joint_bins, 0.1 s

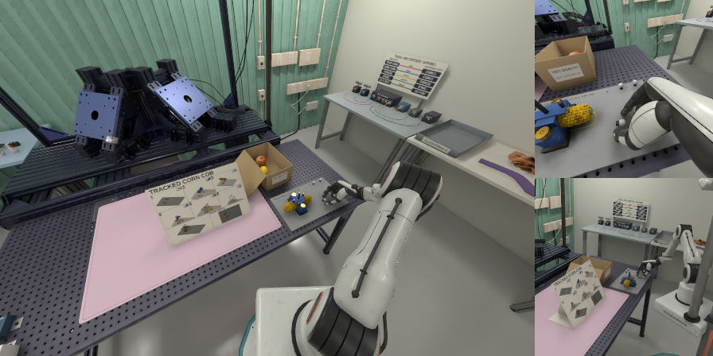R joints 39 56 86 -94 -60 122, 662 -204 34, -1 63 -78, 100 -6 -6, 19, tips 21 38 176, 21 95 178, 9 62 105, -14 57 94, -30 56 84. Torso joints 579. Base. Camera 23 153 848, 71 -2 -70, -3 -100 0

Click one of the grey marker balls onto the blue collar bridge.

128 132 120 123 120 133 35 128 128 128 128 128 128 128 128 128 128 128 128 128 128 128 128 128 128 128
